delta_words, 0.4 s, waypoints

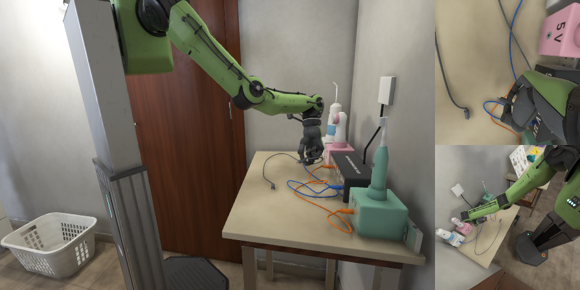R 285 300 735, -56 51 -65, 53 82 19, 2, tips 18 35 106, 18 58 107, 7 45 63, -10 43 55. Base. Camera 373, -2 27 96, 100 9 0

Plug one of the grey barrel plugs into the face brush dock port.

R right 7 down 2 away 7 tipnear 1 cw 11 tipright 8 close 2t501505497i500495498m500500500r500500500 B500500500
